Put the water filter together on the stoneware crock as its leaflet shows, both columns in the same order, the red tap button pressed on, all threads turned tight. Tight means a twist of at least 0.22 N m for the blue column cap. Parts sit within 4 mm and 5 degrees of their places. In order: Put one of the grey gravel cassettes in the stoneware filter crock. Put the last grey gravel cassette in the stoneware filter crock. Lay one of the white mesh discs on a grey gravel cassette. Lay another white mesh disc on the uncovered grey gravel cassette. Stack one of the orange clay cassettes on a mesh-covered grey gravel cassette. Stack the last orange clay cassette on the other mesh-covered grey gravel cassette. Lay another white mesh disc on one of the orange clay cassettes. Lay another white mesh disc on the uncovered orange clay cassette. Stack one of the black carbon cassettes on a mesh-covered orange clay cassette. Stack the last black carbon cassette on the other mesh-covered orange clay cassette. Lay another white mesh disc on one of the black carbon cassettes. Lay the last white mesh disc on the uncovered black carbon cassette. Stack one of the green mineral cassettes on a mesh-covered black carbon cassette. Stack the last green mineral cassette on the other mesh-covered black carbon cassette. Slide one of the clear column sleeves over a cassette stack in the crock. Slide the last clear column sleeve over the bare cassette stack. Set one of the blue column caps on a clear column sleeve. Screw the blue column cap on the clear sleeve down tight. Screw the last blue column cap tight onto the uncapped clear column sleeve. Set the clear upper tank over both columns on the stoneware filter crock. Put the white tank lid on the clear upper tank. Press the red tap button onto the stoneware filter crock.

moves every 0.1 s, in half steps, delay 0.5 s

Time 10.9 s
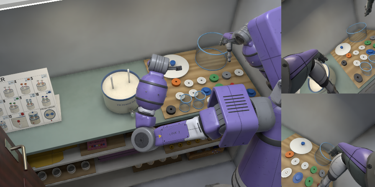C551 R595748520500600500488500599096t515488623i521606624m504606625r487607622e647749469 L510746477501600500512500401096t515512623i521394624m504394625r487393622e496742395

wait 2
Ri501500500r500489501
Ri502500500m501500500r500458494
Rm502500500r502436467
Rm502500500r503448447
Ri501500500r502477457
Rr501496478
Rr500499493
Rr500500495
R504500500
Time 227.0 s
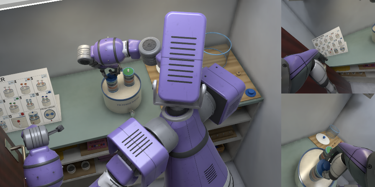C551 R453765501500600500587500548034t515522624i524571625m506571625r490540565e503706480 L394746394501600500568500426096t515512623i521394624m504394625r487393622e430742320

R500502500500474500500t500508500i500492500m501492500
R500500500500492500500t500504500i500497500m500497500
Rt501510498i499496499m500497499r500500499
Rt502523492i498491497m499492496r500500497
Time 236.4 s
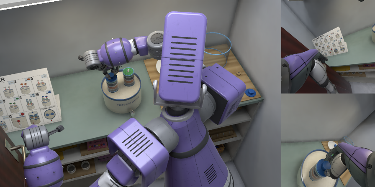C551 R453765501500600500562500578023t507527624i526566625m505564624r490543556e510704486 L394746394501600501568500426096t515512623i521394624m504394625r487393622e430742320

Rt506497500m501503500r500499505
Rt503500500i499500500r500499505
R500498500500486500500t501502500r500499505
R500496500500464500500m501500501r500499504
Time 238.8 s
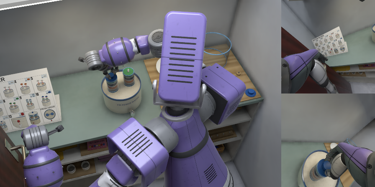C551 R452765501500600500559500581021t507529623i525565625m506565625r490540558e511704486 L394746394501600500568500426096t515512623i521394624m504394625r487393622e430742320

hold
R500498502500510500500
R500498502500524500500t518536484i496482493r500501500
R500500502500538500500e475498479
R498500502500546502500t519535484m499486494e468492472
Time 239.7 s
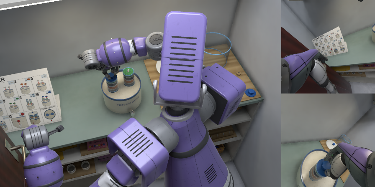C551 R453765501501600500572500569020t509529623i525565625m506562624r490543556e508705484 L394746394501600501568500426096t515512623i521394624m504394625r487393622e430742320

Rt513527488i497482494m500499500
Rt501518492i500491498m500494498
Rt499512496i500492498m500494498
Rt499510497i500491498m500496500
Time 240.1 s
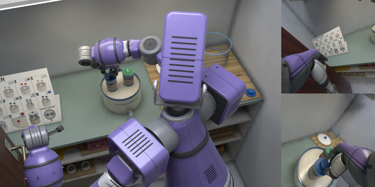C551 R452765500500600499589500545011t515533623i523565625m505553619r490543556e502706478 L394746394501600501568500426096t515512623i521394624m504394625r487393622e430742320

Rt497484507i501503502m501511506r500497510
hold
Rt498479505i501507501m501514504r500497507
Rt499473503i500511500m500514501r500500503
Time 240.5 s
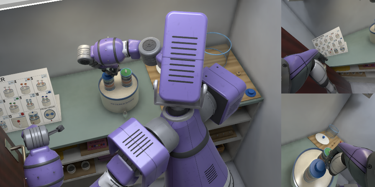C551 R453765501500600500590500543000t518550618i523557623m505550619r490543556e502706478 L394746394501600500568500426096t515512623i521394624m504394625r487393622e430742320

Rt501474501i500510500r500500501
Rt502480500i500507500
Rt501495500
Rt500505500
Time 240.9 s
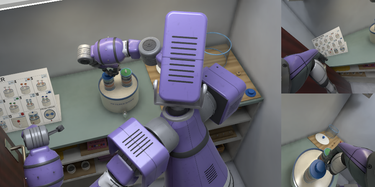C551 R453765501500600500590500543007t514539623i524561625m506561625r490540565e502706478 L394746394501600500568500426096t515512623i521394624m504394625r487393622e430742320

R500500500500490500500t500508500
R500498500500472500500t500506500
R500496502500448500500
R500498502500424500500e546468542
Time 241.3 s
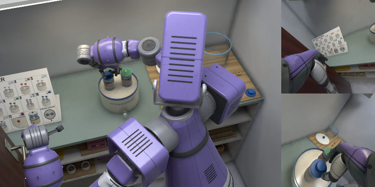C551 R453765501500600500590500543042t515514624i524571625m506571625r490540566e502706478 L394746394501600500568500426096t515512623i521394624m504394625r487393622e430742320

R502500500500420500500
R502502498498438500500
R500500500498462500500t500504500i500495500m500495500
R500502500500484500500t500509500i500490500m500489500
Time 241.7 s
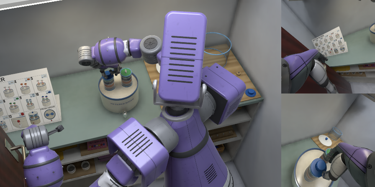C551 R452765501500600500579500561035t515522624i524571625m506571625r490540566e506704482 L394746394501600501568500426096t515512623i521394624m504394625r487393622e430742320

R498502500500496500500t500510500i500490500
Rt500505500i500501500m500495500
Rt500502501i500502500m500498500
Rt500502500
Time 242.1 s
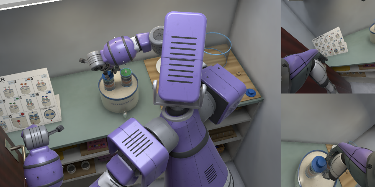C551 R453765501500600500543500590033t515523624i524571625m506570625r490540566e514700488 L394746394501600501568500426096t515512623i521394624m504394625r487393622e430742320

R500500498t500502499i499495499m500498499
Rt501511496i499490498m500494497r500500498
Rt502518493i498486496m500491495r500500497
Rt502520492i498486496m500491496r500500497
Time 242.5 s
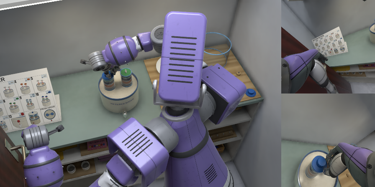C551 R453765501500600500541500591018t515531624i524567626m506561625r490540566e515700489 L394746394501600500568500426096t515512623i521394624m504394625r487393622e430742320

Rt501513495r500500497
Rt500504499i499490497m500497500r500500497
R495500497500508500500t500500501i500492498r500500497
R495500497500522500500t499498501m500498500r500500497
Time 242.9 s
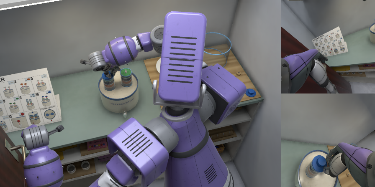C551 R453765501500600500542500591003t516541621i523563625m506555622r490540564e515700489 L394746394501600500568500426096t515512623i521394624m504394625r487393622e430742320

R495500497500534500500t499496502i500494499m500499501r500501497
R495500497500542500500t499494503i500496499m500500501
R495500497500544502500t499493503m500501501r500501498e470508476
R498500498500542502500t499493503i500498500m500501501r500501499
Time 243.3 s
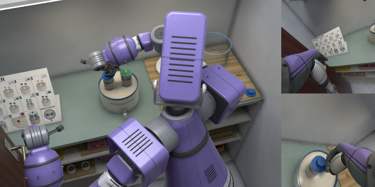C551 R453765502500600500544500590000t517548619i523560624m506552622r490540561e514700488 L394746394501600500568500426096t515512623i521394624m504394625r487393622e430742320

R498500498500530500500t499493502m500502501r500501501
Rt499494502r500500502
Rm500501501r500499503
Rt500497501r500499503
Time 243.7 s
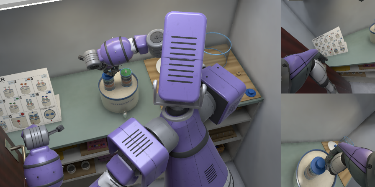C551 R453765501500600500568500573000t516545621i524558625m506552623r490541558e509702484 L394746394500600500568500426096t515512623i521394624m504394625r487393622e430742320

Rr500499503
Rt500497501i500501500m500502500r500500503
Rt500493501i500506501m500508501r500500503
Rt500488501i501512501m500514501r500500504
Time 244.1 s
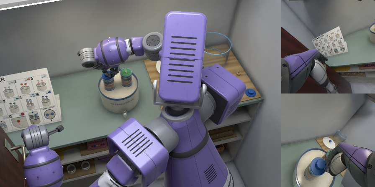C551 R453765501500600500577500564003t515538623i524557625m506554624r490541559e506703482 L394746394501600500568500426096t515512623i521394624m504394625r487393622e430742320

Rt500488500i500512500m500515500
hold
hold
hold
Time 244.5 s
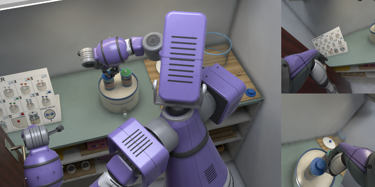C551 R453765501500600500577500564008t515534624i524559625m506557625r490541563e506703482 L394746394501600500568500426096t515512623i521394624m504394625r487393622e430742320

hold
R500498502500488500500t500497500i500503500m500502500
R500496502500466500500
R500494500500436500500m500502500
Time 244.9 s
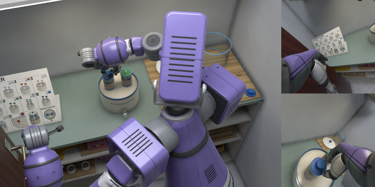C551 R453765501500600500577500564033t515523624i524571625m506571625r490541566e506703482 L394746394501600501568500426096t515512623i521394624m504394625r487393622e430742320

R500496500500408500500e560466542
R502498500500394500500
R502498500498388500500
R502500500498388500500e591480542
R498500498498388502500
